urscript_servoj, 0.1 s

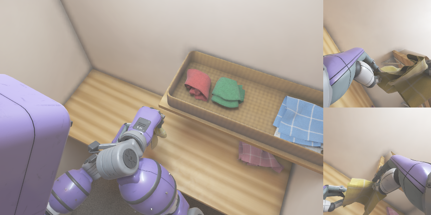R joints 49 10 -45 136 -8 -111 41, 430 -18 1104, 34 2 -94, 94 5 34, 0, tips 16 42 123, 22 56 125, 4 53 125, -13 50 121. L joints 3 5 -15 100 146 -16 -47, 449 18 977, 45 -87 21, -89 -46 0, 0, tips 15 -42 122, 20 -56 125, 4 -55 124, -13 -52 122. Torso joints 506. Base. Camera 183 -213 1748, 42 26 -87, 44 -90 -5
servoj([0.8616, 0.1776, -0.7844, 2.3729, -0.1404, -1.9342, 0.7069]) # right
rq_move(255) # right
set_thumb([0.016, 0.042, 0.123]) # right
set_index([0.022, 0.056, 0.125]) # right
set_middle([0.004, 0.053, 0.125]) # right
set_ring([-0.013, 0.050, 0.121]) # right
servoj([0.0538, 0.0898, -0.2640, 1.7370, 2.5561, -0.2777, -0.8169]) # left
rq_move(255) # left
set_thumb([0.015, -0.042, 0.122]) # left
set_index([0.020, -0.056, 0.125]) # left
set_middle([0.004, -0.055, 0.124]) # left
set_ring([-0.013, -0.052, 0.122]) # left
set_torso([0.506])
set_base([0.000, 0.000, 0.0000])

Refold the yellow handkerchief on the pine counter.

servoj([0.8051, 0.2649, -0.7134, 2.4097, -0.0371, -1.8471, 0.6645]) # right
rq_move(254) # right
set_thumb([0.017, 0.054, 0.118]) # right
set_index([0.021, 0.046, 0.121]) # right
set_middle([0.004, 0.050, 0.123]) # right
set_thumb([0.017, -0.053, 0.118]) # left
set_index([0.020, -0.047, 0.122]) # left
set_middle([0.004, -0.053, 0.123]) # left
set_base([0.000, 0.000, -0.0001])
